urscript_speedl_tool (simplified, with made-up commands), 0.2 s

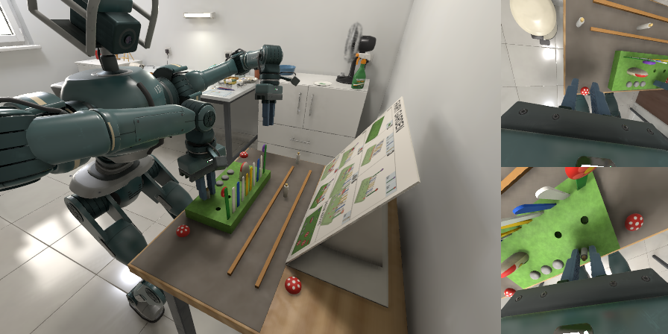R -111 382 477, 0 100 2, -65 1 -76, 19. L 63 300 758, -1 96 -28, -54 -24 -81, 24. Base. Camera 432, 0 54 84, 100 0 0

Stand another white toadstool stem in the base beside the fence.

right: speedl(in_tool([0.006, -0.004, -0.035, 0.00, 0.00, 0.00]), a=5)
right: rq_move(212)
left: speedl(in_tool([0.000, 0.000, 0.000, 0.00, 0.00, 0.00]), a=5)
left: rq_move(200)
set_base([0.000, 0.000, 0.00])
